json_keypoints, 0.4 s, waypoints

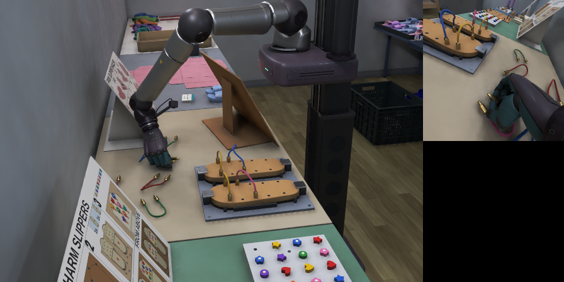R 491 116 -5, -31 -3 -95, 0 100 -3, 0, tips 18 34 105, 19 56 106, 7 44 72, -10 40 64, -21 39 58. Base. Camera 495 1451 689, -10 -90 -42, -99 13 -4
{"arm": {"points": [528.3, 119.4, 108.9, 491.3, 105.8, -4.9, 491.3, 126.2, -5.5], "thumb": [17.8, 34.4, 105.0], "index": [18.7, 56.0, 106.3], "middle": [6.7, 43.5, 72.0], "ring": [-10.1, 39.9, 64.0], "little": [-21.0, 38.9, 57.9]}, "base": [0.0, 0.0, 0.000]}

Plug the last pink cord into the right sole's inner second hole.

{"arm": {"points": [527.9, 119.6, 108.3, 490.7, 106.2, -5.4, 490.8, 126.2, -6.0], "thumb": [19.4, 49.5, 97.6], "index": [21.6, 42.6, 98.4], "middle": [6.8, 43.5, 68.2], "ring": [-10.0, 39.8, 59.6], "little": [-20.4, 39.5, 54.1]}, "base": [-0.1, 0.0, 0.000]}
